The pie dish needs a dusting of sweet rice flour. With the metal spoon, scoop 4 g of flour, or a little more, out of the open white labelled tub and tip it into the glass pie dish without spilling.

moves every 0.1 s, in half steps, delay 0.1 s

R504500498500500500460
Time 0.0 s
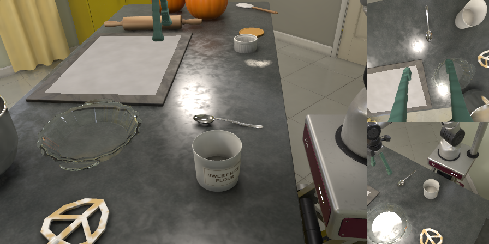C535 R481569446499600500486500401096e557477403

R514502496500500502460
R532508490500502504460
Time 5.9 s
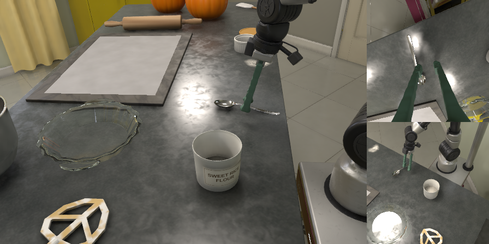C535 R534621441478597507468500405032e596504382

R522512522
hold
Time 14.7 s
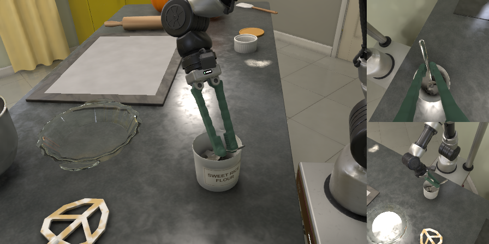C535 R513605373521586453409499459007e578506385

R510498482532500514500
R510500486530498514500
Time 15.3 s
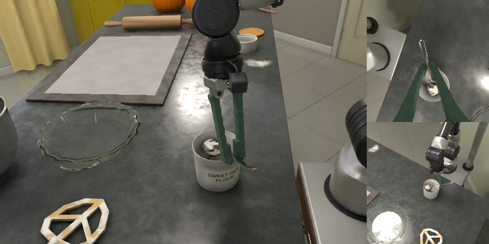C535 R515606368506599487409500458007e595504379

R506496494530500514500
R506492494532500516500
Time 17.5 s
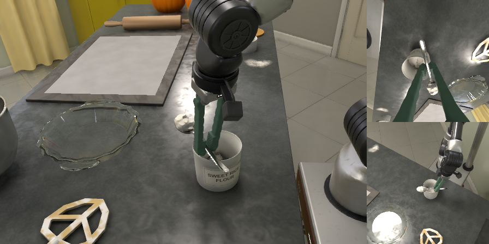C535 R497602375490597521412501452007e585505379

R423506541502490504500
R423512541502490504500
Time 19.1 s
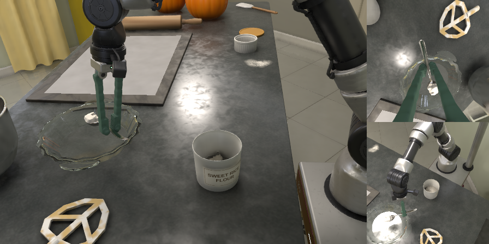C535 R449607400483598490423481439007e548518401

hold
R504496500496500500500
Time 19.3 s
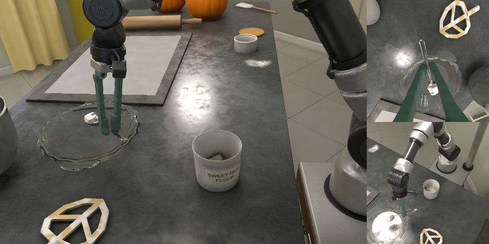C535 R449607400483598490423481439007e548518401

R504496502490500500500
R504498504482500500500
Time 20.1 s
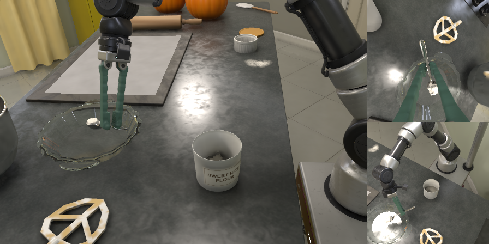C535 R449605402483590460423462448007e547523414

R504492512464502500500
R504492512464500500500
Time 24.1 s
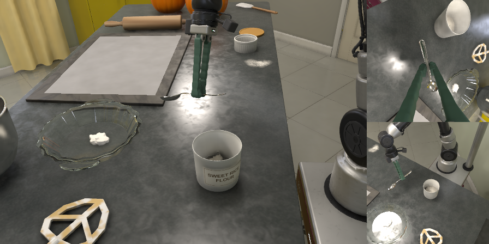C535 R504606431484595472454468417007e585507402

R584530533536492510500
R584530535532492508500
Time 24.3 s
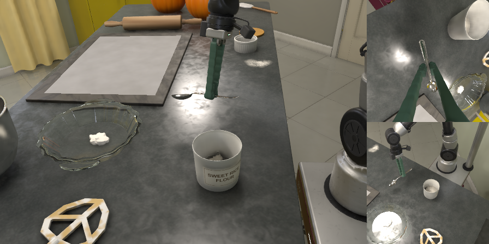C535 R510609434482597481457475413007e586506396

R584532537528492504500
R580532537522494504500
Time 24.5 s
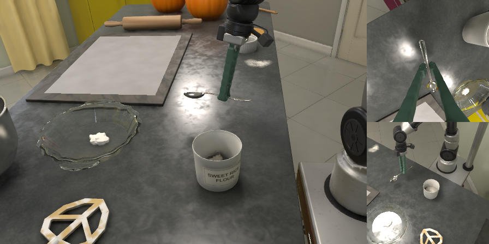C535 R519612438479597493460485409007e589504387

R578534535518494504500
R572536531514496502500
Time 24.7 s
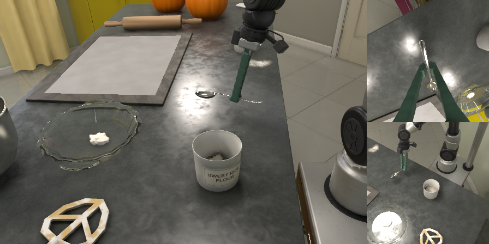C535 R529617443476597502463493407007e590504381

R560536527512498500500
R540538515508498500500
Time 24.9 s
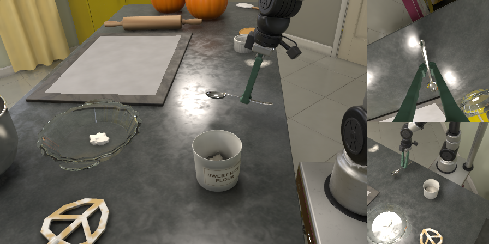C535 R534620446475597506464496407007e590504381

R520536506
R512528500
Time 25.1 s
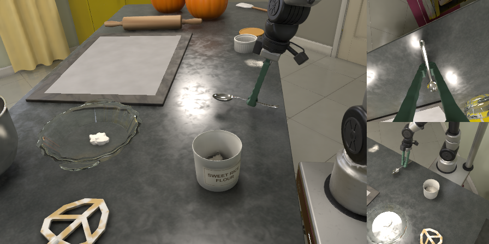C535 R538624448475596508465499406007e591504383

R508516500
R506506498
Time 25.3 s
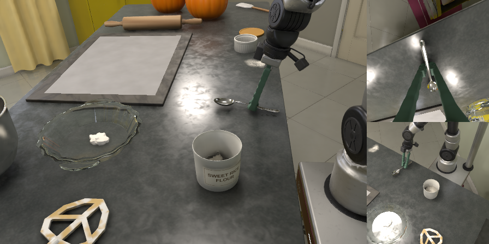C535 R539628448475596509465500406007e591504387

hold
hold
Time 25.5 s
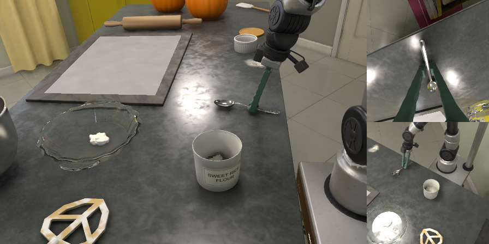C535 R539629448475596509465500406007e590504387

hold
R508498500500500500522
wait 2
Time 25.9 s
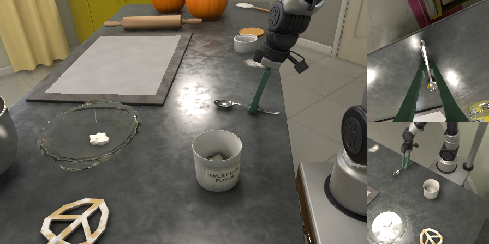C535 R539629448475596509465500406007e590504387

hold
R506498498
hold
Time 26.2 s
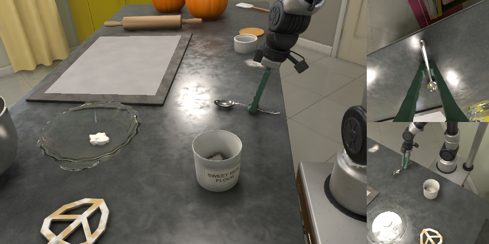C535 R539629448475596509465500406007e590504387

hold
hold
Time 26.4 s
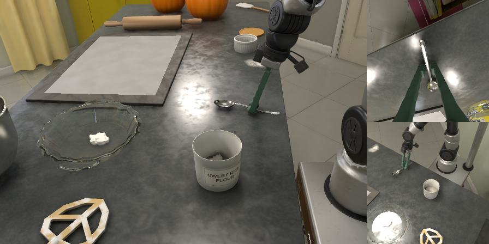C535 R539629448475596509465500406024e590504387

R506488500498500500516
R506470500
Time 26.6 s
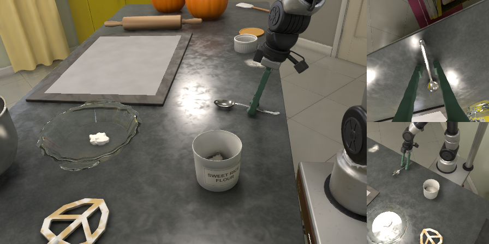C535 R539629448475596509465500406030e590504387

R506446500500500500540
R506422500500500500540
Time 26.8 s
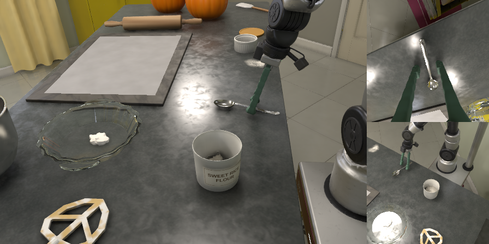C535 R539624448475597509465499406050e591504382

R506408500500500500536
R506406500e496502464
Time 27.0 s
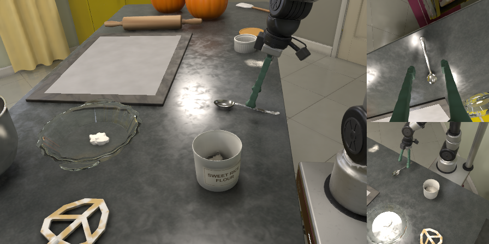C535 R539618448475596509465500406084e591504378

R504418500e492502480
R504438500
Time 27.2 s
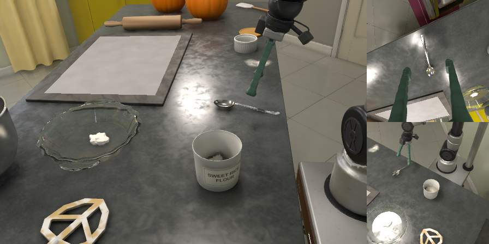C535 R539608448475596509465500406096e591505371

R506464502
R506486502
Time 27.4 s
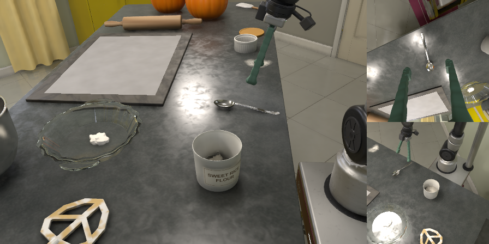C535 R539600448475596509465500406096e591505367

hold
hold
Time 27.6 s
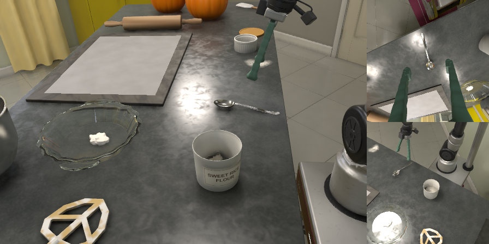C535 R539599448475596509465500406096e591505367

hold
hold
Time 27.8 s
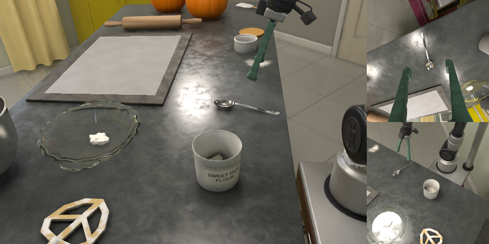C535 R539599448475596509465500406096e591505367

hold
hold
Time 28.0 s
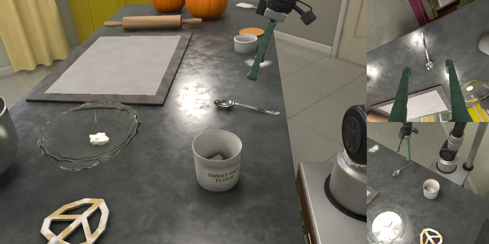C535 R539599448475596509465500406096e591505367

hold
hold
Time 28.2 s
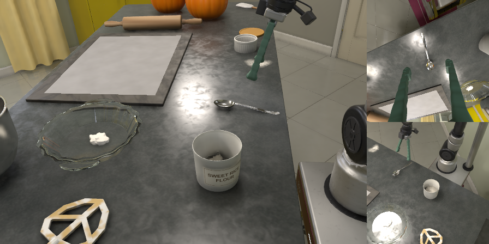C535 R539599448475596509465500406096e591505367

hold
hold
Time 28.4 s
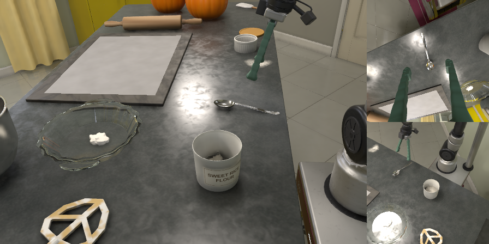C535 R539599448475596509465500406096e591505367

done
